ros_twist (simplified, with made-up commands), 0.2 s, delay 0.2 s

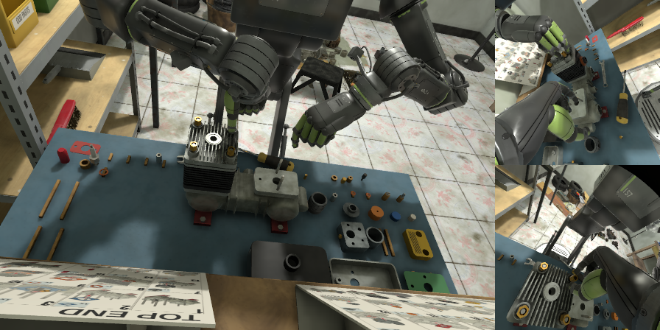R 394 -110 229, 0 0 -100, -99 16 0, 9, tips 15 30 124, 15 65 126, 6 43 74, -10 40 66, -22 39 60. L 370 73 182, 0 0 -100, -31 95 0, 39, tips 15 -10 124, 15 -84 125, 7 -43 74, -10 -40 66, -21 -39 60. Base. Camera 892 -154 662, -66 13 -74, -1 98 18

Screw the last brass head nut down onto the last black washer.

right_twist: {linear: {x: 0.000, y: 0.000, z: 0.000}, angular: {x: 0.00, y: 0.00, z: 0.00}}
right_gripper: {position: 0.000}
right_thumb: {thumb_x: 0.000, thumb_y: 0.028, thumb_z: -0.001}
right_index: {index_x: 0.005, index_y: -0.026, index_z: 0.001}
right_middle: {middle_x: 0.000, middle_y: 0.000, middle_z: 0.000}
right_ring: {ring_x: 0.000, ring_y: 0.000, ring_z: 0.000}
right_little: {little_x: 0.000, little_y: 0.000, little_z: 0.000}
left_twist: {linear: {x: 0.000, y: 0.000, z: 0.000}, angular: {x: 0.00, y: 0.00, z: 0.00}}
left_gripper: {position: 0.039}
left_thumb: {thumb_x: 0.000, thumb_y: 0.000, thumb_z: 0.000}
left_index: {index_x: 0.000, index_y: 0.000, index_z: 0.000}
left_middle: {middle_x: 0.000, middle_y: 0.000, middle_z: 0.000}
left_ring: {ring_x: 0.000, ring_y: 0.000, ring_z: 0.000}
left_little: {little_x: 0.000, little_y: 0.000, little_z: 0.000}
cmd_vel: {linear: {x: 0.000, y: 0.000}, angular: {z: 0.00}}
